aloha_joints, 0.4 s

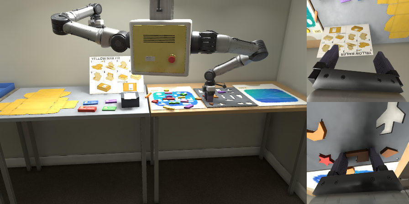R joints 77 58 -122 121 58 -59 -30, 348 -285 25, 0 0 -100, -97 -25 0, 60. L joints 6 102 12 108 108 -103 21, 366 515 446, 0 0 -100, 0 100 0, 94. Torso joints 390. Base. Camera -1267 -189 613, 92 17 -36, 18 -98 -1
[0.107, 1.785, 0.210, 1.887, 1.880, -1.799, 0.364, 1.00, 1.336, 1.012, -2.125, 2.116, 1.006, -1.029, -0.526, 0.64, 0.390, 0.000, 0.000, 0.000]

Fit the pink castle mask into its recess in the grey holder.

[0.107, 1.786, 0.210, 1.886, 1.880, -1.799, 0.363, 1.00, 1.371, 0.995, -2.082, 2.212, 1.033, -1.121, -0.420, 0.45, 0.390, 0.000, 0.000, 0.000]
